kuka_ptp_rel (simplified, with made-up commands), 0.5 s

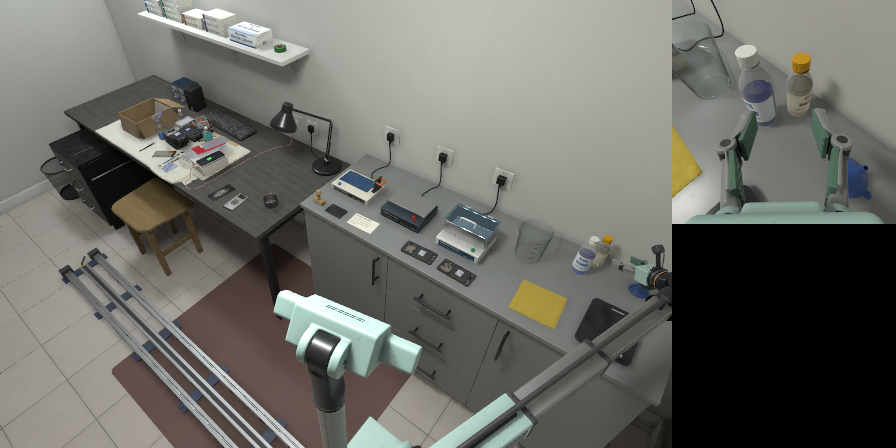R joints 19 96 254 250 61 -74 105, 1088 -164 1007, 59 68 -44, 76 -65 0, 58. Torso joints 520. Base. Camera -272 -85 2153, 53 50 -69, 66 -75 -4

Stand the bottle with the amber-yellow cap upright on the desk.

PTP_REL {A1 -0.51, A2 -1.01, A3 17.4, A4 17.5, A5 2.85, A6 -0.69, A7 -2.24}
